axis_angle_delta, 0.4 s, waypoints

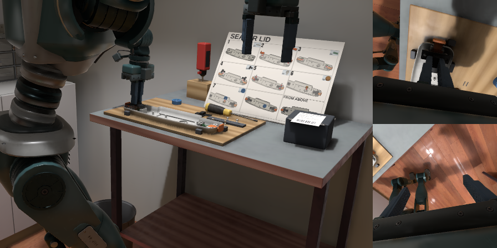R 347 -332 289, 0 0 -100, 0 -100 0, 110. L 318 248 55, -6 3 -100, 92 40 -4, 12. Base. Camera -222 -956 384, 50 81 -30, 86 -51 4

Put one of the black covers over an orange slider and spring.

right position: 0.0 0.0 0.0
left position: 0.2 -0.3 -0.7; rotation: 0.32 0.95 0.04 1.8; gripper: 0.0
base: 0.0 0.0 0.0
